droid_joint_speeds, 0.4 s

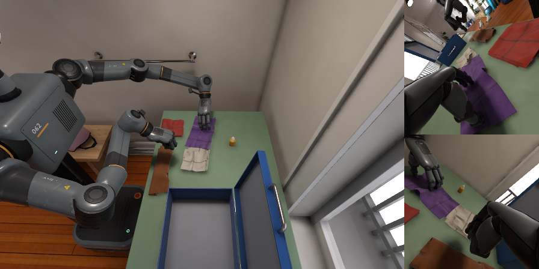R joints 71 27 -89 116 26 -94 109, 478 93 104, 13 -1 -99, 99 -3 13, 0, tips 24 44 81, 24 48 124, 6 44 75, -13 40 67. L joints 56 54 -79 34 -32 76 53, 626 332 23, 16 -13 -98, 10 99 -11, 77, tips 17 -3 124, 28 -93 125, 6 -99 125, -17 -99 121. Torso joints 622. Base. Camera 665 -450 825, -5 65 -76, 100 5 -2

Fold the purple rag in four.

[0.00, 0.00, 0.00, -0.01, 0.00, 0.00, 0.00, 1.00, 0.000, 0.000, 0.000, 0.000, 0.000, 0.000, 0.000, 0.000, 0.000, 0.000, 0.000, 0.000, 0.08, 0.06, -0.04, 0.13, -0.08, 0.01, 0.17, 0.40, 0.001, -0.003, 0.000, -0.001, 0.014, 0.000, 0.000, 0.028, 0.000, 0.002, 0.027, 0.000, 0.000, 0.000, 0.000, 0.000]
